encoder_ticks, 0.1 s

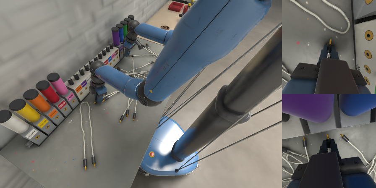R joints 2 10 80 2 -75 -5, 554 -230 905, 26 1 -97, 4 -100 0, 14. L joints -12 10 71 -12 -79 82, 499 175 855, 8 20 -98, 93 -37 0, 14. Torso joints 845. Base. Camera 99 460 1507, 25 -55 -80, -88 -47 5
2076,2159,2961,2065,1196,1994,14,1912,2167,2852,1907,1148,2985,14,845,0,0,2048

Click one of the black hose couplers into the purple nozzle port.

2076,2159,2961,2065,1196,1993,0,1910,2162,2874,1908,1130,2983,0,845,0,0,2048
